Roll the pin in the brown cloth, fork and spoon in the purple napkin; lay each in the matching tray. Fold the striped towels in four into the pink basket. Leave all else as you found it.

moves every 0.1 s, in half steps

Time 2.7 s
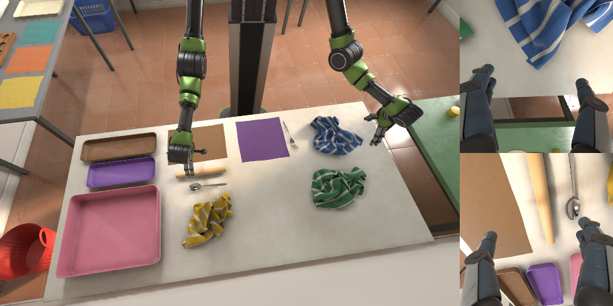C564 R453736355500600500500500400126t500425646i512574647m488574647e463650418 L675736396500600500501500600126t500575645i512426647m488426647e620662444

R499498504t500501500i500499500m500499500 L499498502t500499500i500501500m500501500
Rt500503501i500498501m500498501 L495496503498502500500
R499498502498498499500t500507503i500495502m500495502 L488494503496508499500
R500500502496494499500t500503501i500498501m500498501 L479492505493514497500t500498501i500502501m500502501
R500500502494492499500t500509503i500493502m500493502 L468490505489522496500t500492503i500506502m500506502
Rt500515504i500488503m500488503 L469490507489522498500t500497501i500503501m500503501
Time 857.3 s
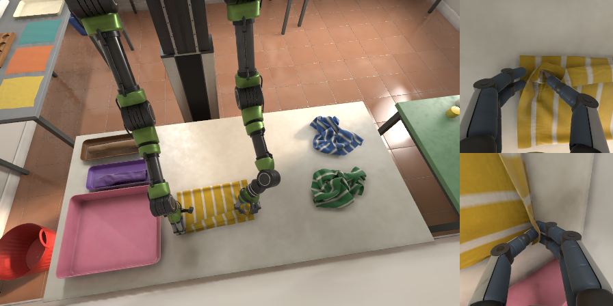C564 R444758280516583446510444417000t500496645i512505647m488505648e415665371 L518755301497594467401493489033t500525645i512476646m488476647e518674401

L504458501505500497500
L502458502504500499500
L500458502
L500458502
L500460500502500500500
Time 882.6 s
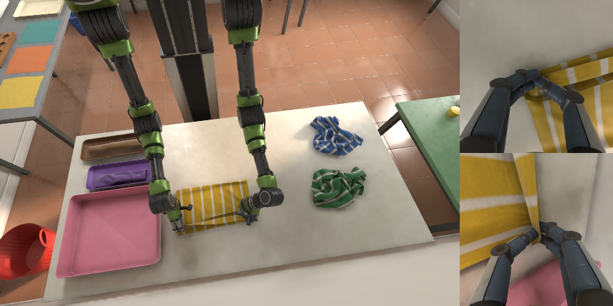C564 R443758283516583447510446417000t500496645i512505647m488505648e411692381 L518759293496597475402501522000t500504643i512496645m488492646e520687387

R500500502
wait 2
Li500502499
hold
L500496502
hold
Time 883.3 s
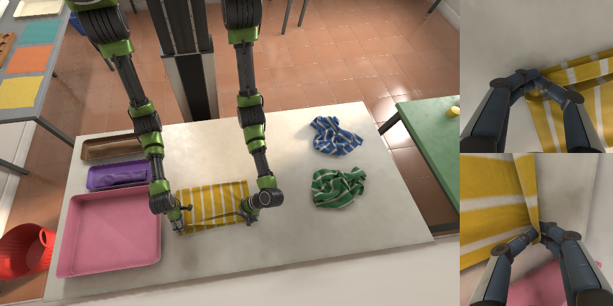C564 R443758283516584448510446417000t500496645i512505647m488505648e412692380 L518759293496597476402501521000t500505643i512496645m488492646e520686386

hold
hold
R498498500506500501500t500516491 L500496502
R498496500510500501500t500512494i500490495m500488494 L502496502500502500500t500501500i500499500m500502499
R500494498510500501500t500499498i500501498m500500497 L504496503t500506502i500494501m500497500
R501496496508500501500t500496500i500502499m500502498 L506496501498500500500t500508502i500492501m500496500
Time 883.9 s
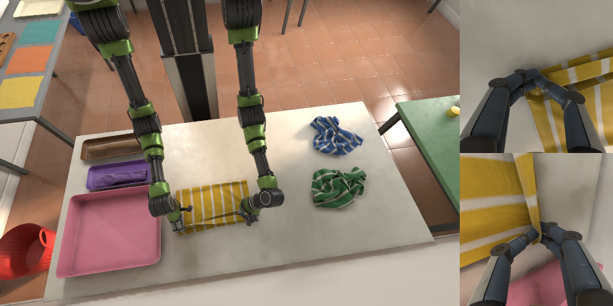C564 R443758282515586451511450414000t500496644i512506646m488506647e412690378 L519758293496597476402501522000t500507644i512493645m488492646e520686386

R501498492508502501500t500486501i500511500m500512499 L506498499496498499500t500514502i500488501m500490500
R500496486508504501500t500491502i500506500m500506499 L509498495496494499500t500506501i500494501m500495501
R501498482510506499500t500486501i500512500m500513499 L509498493498494502500t500510501i500490501m500491501
R501496480512508500500t500496500i500504500m500504500 L509496493502492502500t500504500i500496500m500496500
R501494480512508500500t500494500i500507500m500507500 L509494493502492502500t500507500i500493500m500493500
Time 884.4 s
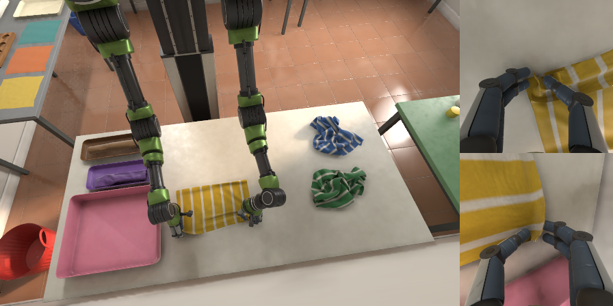C564 R443758279514589456508455411018t500482645i512516646m488517646e414686371 L520758292496597475402501519020t500519646i512482647m488482647e521686386

R502490484512508500500t500495500m500504501 L507490497502494502500t500503500i500497500m500497500
R502482486508510497500t500495500i500505500m500504500 L504482499500494502500t500504500i500495500m500495500
R501476490505510497500t500496500i500504500m500504500 L502472500500494502500t500503500i500496500m500496500
R499470492499510494500m500503500 L500466502500494502500t500504500i500496500m500496500
R501466494497510493500 L500462502
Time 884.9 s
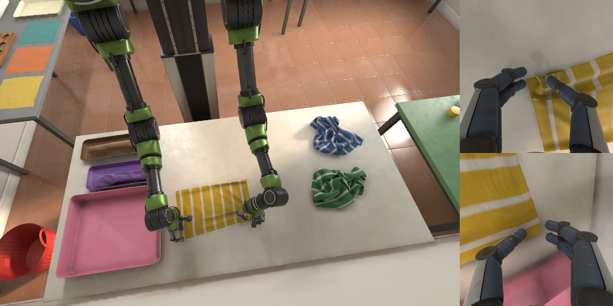C564 R443754276513591460500460408029t500476645i512522646m488522646e415681365 L521754291496597475401499514033t500525646i512476647m488476647e521686386

R501474496497508495500 L500472502500496500500
L500484502
hold
hold
hold
R501494504505506497500i500501500m500501500 L495492507504498501500
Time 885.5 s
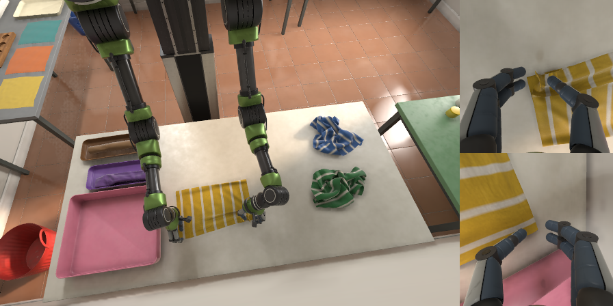C564 R444751275513590459497459409030t500476646i512523646m488523646e414682366 L521751291496597475401499512034t500527646i512475647m488475647e521687387

R503488507509514495500t500498500i500503500m500502500 L490484513506496501500t500501500i500498500m500498500
R509478509509524491500 L482474524508494499500
R512470512508532487500t500496500i500504500m500504500 L477468531508490497500t500502500i500497500m500497500
R516466514509538483500m500503500 L472462538508488497500
R518466515511542483500t500496500i500503500m500504500 L468462542510488497500t500503500i500498500m500498500
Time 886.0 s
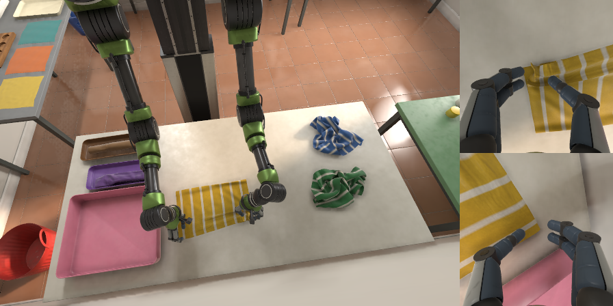C564 R446747277512592462479465409037t500472646i512527646m488526646e414683366 L518746296498598480400500507039t500528646i512472647m488472647e519689391

R520468515514542486500t500498500 L466464541510488497500
R522472515516542488500t500497500i500503500m500503500 L466468540510488497500t500503500i500498500m500498500
R522476513519540493500 L466476541510488497500
R524480514521540495500 L464480541508488499500t500501500
R524482514522538499500 L463486543508488501500
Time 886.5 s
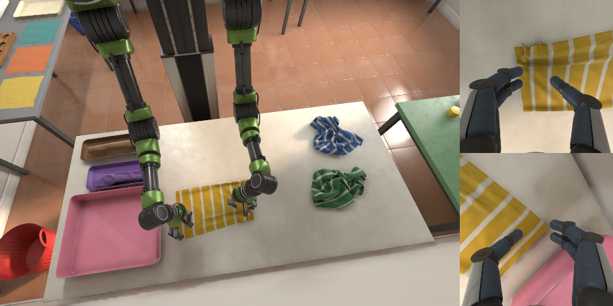C564 R450742280509595470449478417044t500469646i512530646m488530646e414682366 L511740304502599488400501498044t500531646i512470647m488470647e515693397

R526484514524538501500i500501500m500501500 L464488541508488501500i500499500m500499500
R527484512524538501500 L464490541508490501500
R528488514522540501500 L464492539508490501500
R529488512520542501500 L462494541506490501500
R528490514518544501500t500499500i500501500m500501500 L462494541506490503500t500501500i500499500m500499500
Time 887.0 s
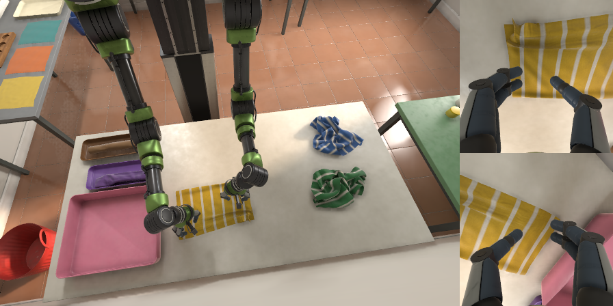C564 R456739282501599485427490432045t500469646i512531646m488530646e417678362 L503739313502600493400501490045t500531646i512470647m488470647e512696404

R528490514514544500500 L462494541506492503500
R530492516512546500500m500501500 L460494541508494503500
R530492515510546497500t500499500 L460494541508496501500t500501500
R530492514510548497500 L460496541506496501500
R530494515509546495500 L460496539506498501500
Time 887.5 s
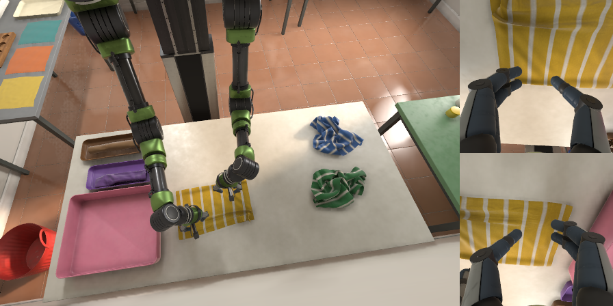C564 R462738285498600495409496460046t500468646i512531646m488531646e419679363 L495738321501600498401500486046t500532646i512469647m488469647e510698410

R530496514507544495500i500501500m500501500 L462496537i500499500m500499500
R525498512505538495500 L469498532
R517498509505528497500 L476498525502500502500
R509498507502516498500
hold
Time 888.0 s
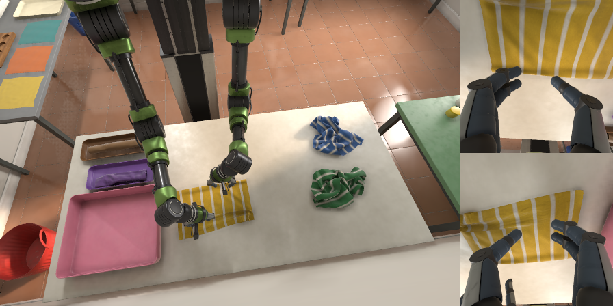C564 R467737287500600500401500484047t500467646i512532646m488532646e420681366 L489737327500600500401500485047t500533646i512468647m488468647e508700414

hold
R500498502
hold
hold
R508502501504500501500 L492504503
R516508502506500501500 L485508504
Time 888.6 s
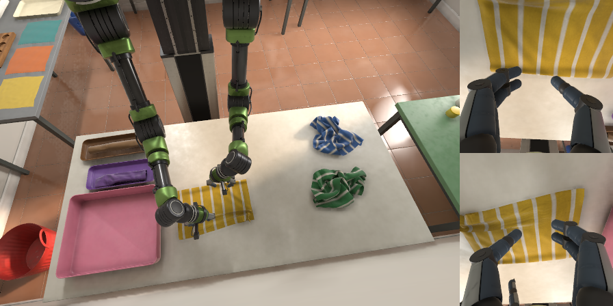C564 R468738287500600501401500485047t500467646i512532646m488532646e420681366 L488738327500600500401500485047t500533646i512468647m488468647e508700415

R528516504506500501500 L473516504500502498500
R536522505 L467524503
R542528506 L463530505
R540534506 L463536507
R535538507496502499500 L467538505
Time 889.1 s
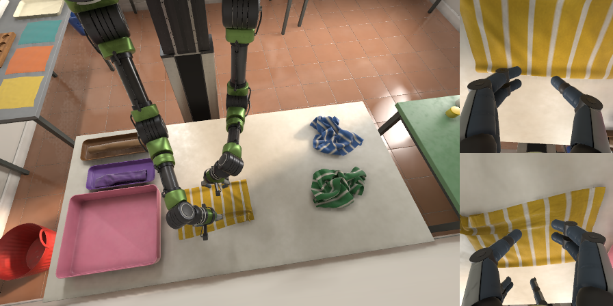C564 R476744288499600503401500485047t500467646i512532646m488532646e424677363 L481744328501600500401501486047t500533646i512468647m488468647e507700415

R531540507494502499500 L469542504
R525544508490502497500 L475544504500498500500
R521546505490500497500 L477546505
R516548504496500499500 L483548504
R512546502504500503500 L486548502
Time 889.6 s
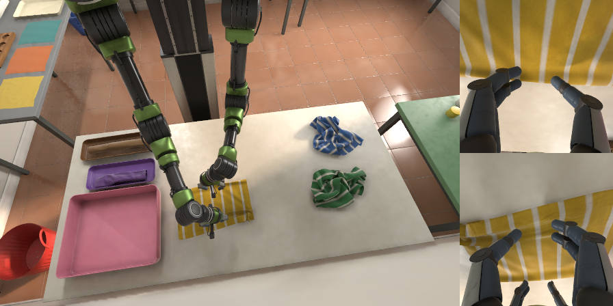C564 R481754289500600499401500485047t500467646i512532646m488532646e427676363 L477754328501600501401501485047t500533646i512468647m488468647e506700416

R508538503 L490540503
R506528503502500500500 L494530501
R501516504 L498518502
hold
hold
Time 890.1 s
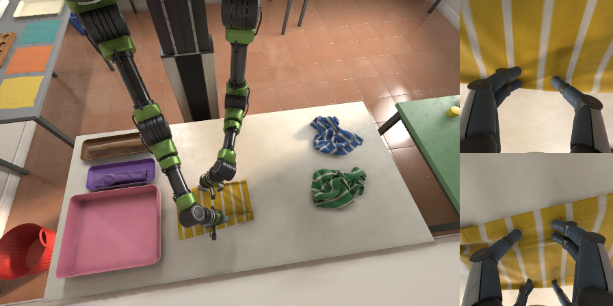C564 R482759288500600500401500485047t500467646i512532646m488532646e430671359 L476759328501600500401501485047t500533646i512468647m488468647e505700416

hold
hold
R499502504 L500500502
L500502502
R499502504 L498502502
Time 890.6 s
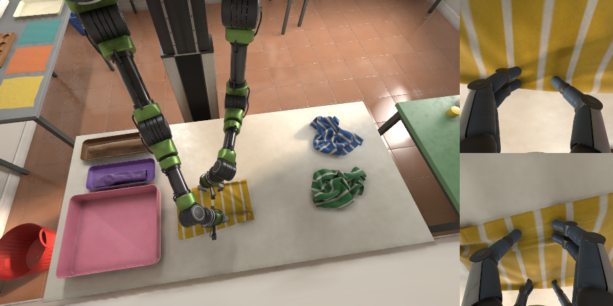C564 R482759289500600500401500485047t500467646i512532646m488532646e430671359 L476759328501600500401501485047t500533646i512468647m488468647e505700416

hold
hold
R498498502
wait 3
L500500502
hold
R497496504
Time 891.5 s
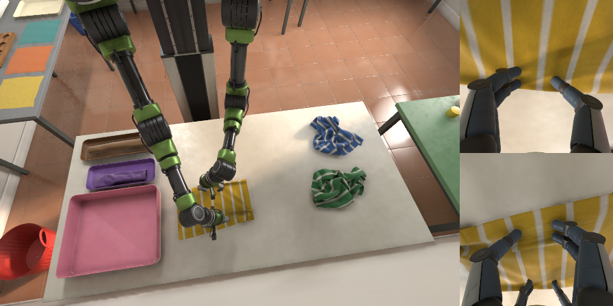C564 R482759289500600500401500485047t500467646i512532646m488532646e430670358 L476759328501600500401501485047t500533646i512468647m488468647e505700416

hold
L500502502
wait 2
L500500502m500499500
hold
R499498504
R499502504 L500502502
R499504504 L500504502m500499500
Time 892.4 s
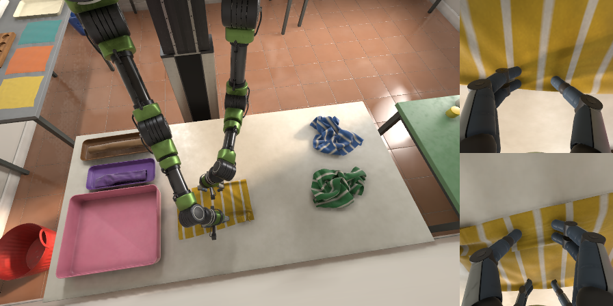C564 R482760289500600500401500485047t500467646i512532646m488532646e430671359 L476760328501600500401501485047t500533646i512468647m488468646e505700416

R499506504
R497506504
R497506504t500499500 Lt500501500
Rt500501500i500499500m500499500 Lt500499500i500501500m500501501
L500504500
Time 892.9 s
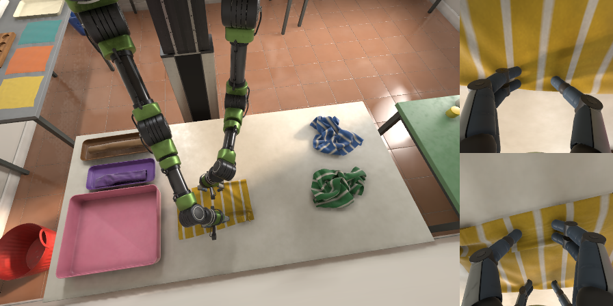C564 R482760289500600500401500485047t500468645i512532646m488532646e430669357 L476760328500600500401500485047t500532646i512468647m488468647e505700416

R497504504t500504499i500497500m500497500
R497502504t500507499i500495500m500495500
Rt500511498i500492499m500492499 Lt500497500i500502500m500502500
Rt500510498i500492499m500492499 Lt500494499i500505499m500505499
R499504504t500506499 L500504502t500492498i500506499m500506499
Rt500502500i500497500m500497500
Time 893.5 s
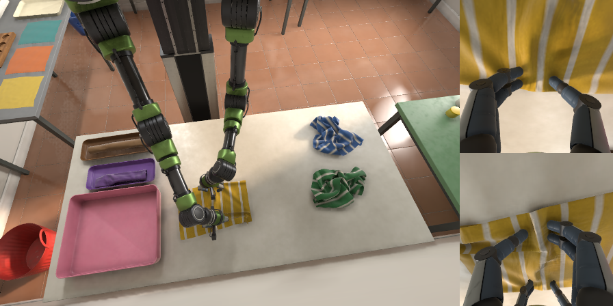C564 R482760288500600500401500485028t500479643i512524645m488524645e430669357 L476760328500600500401500485039t500528645i512472646m488471646e505700416

Rt500499501 Lt500497500
Ri500500501m500500501
Rt500498501 L500504502t500501501
R497504506t500498501
Rt500497501i500501501m500501501 Li500500501
Rt500495501i500503501m500503501 Lt500503501i500499501m500499501
R497504506500500500500t500494501i500504501m500504501 Lt500504501i500498501
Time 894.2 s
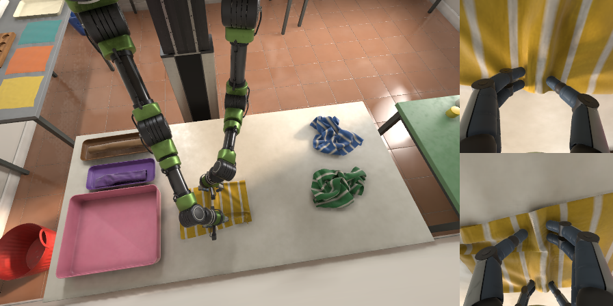C564 R482760288500600500401500485029t500477644i512523646m488524646e430669357 L476760328500600500401500485034t500525645i512474646m488474646e505700416

Rt500494501 Lt500504501m500498501
L500504502m500499501
Rt500496501i500504501m500504501
Rt500498501i500503501m500503501 Lt500501501i500500501m500500501
L500504502
Rt500501500i500499500m500500501 Lt500498500i500502500m500502500
Rt500506498i500495499m500495499 L500504502t500494499i500505499m500505499
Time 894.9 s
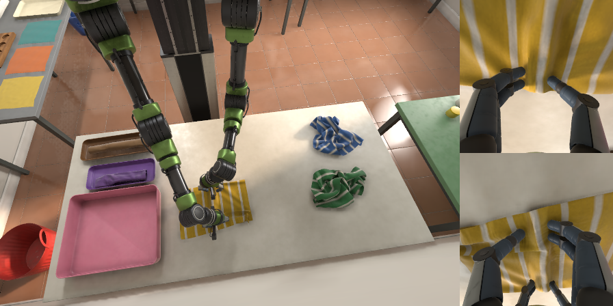C564 R482760288500600500401500485035t500473645i512526646m488526646e430669358 L476760328500600500401500485035t500527645i512474647m488474647e505700416

Rt500512497i500490498m500491498 Lt500490497i500508498m500509498
R497504504500500502500t500515495i500488497m500488497 L500502502500500498500t500490497i500508498
Rt500513496i500489498m500489498 L500502502t500492498i500507499m500507499
R499502504t500508498m500493499 L500502502t500497500i500504500
Rt500501501i500497500m500498500 L500502502i500501500m500502500
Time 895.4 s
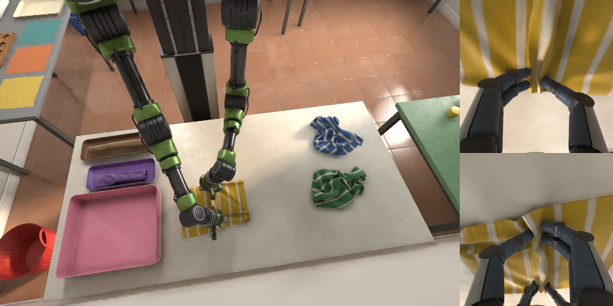C564 R482761288499600500401499485010t500487641i512514644m488514643e430669358 L476760328501600500401501485016t500516643i512483645m488483645e505700416

R499502506t500498502i500500501m500500501 Lt500503502i500498501m500498501
Rt500497502m500501501 L500504502t500505502i500496501m500496501
Rt500495503i500503502m500503502 Lt500506502
R499504506t500493503i500505502m500505502 Li500497501m500497501
Rt500493503i500506502m500506502 Lt500506503i500497502m500497502
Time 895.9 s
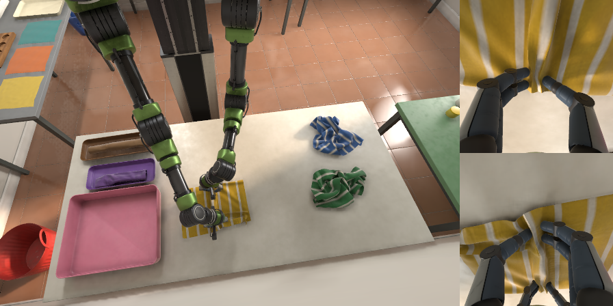C564 R482760288499600499401499485014t500484643i512515645m488515645e431669357 L476760328501600500401501485020t500518644i512481646m488481646e505700416

R497506506i500505502m500505503 Lt500501501i500499501m500499501
R497506506500500502500t500494503i500505502m500505503 L500506502500500498500t500496499i500503499m500503499
Rt500498501i500501501m500502501 Lt500490497i500508498m500508498
Rt500503499i500497499m500498499 L500506502t500489496i500509497m500509497
R497506506t500507497i500493498m500495498 L500502502t500488496i500510497m500510497
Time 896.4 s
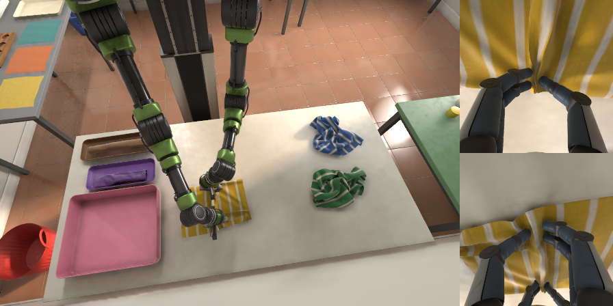C564 R482760288499600499401498485016t500484644i512517646m488516645e431669358 L476760328502600500401502485007t500511642i512487644m488487644e505700416

Rt500508497i500493498m500494498 L500502502t500492497m500507498
R497504506502500502500t500510497i500491498m500492498 L500502502500500498500i500505499
Rt500509497i500492498m500493498 Lt500498500i500502500m500502500
Rt500509497i500492498m500492498 L500504502
Lt500498500i500502500
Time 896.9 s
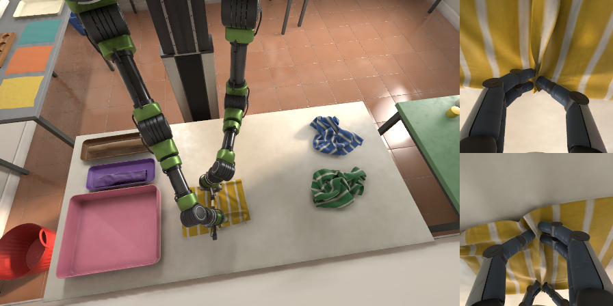C564 R482760289498600500401498485004t500490642i512511645m488512644e431668357 L476761328503600500401503485002t500508642i512489644m488489644e505700416

R497504504500500502500 Lt500496499i500504499m500503499
L500504502500500498500m500503500
Rt500509496i500492497m500492497 Lt500494498i500506499m500506499
Lt500493497i500506498
R497504504500500502500 Lt500491497i500508498m500508498
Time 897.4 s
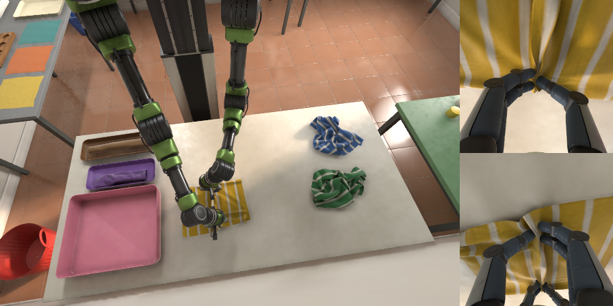C564 R482760288497600500401497486003t500491642i512510645m488512644e432667356 L476760328504600500401503485001t500508642i512490644m488490644e505700416

L500504502500500498500t500491496
Li500508497m500508497
R497504506500500502500 Lt500490496i500509497
L498504502502502498500m500508497
R497504504499500504500
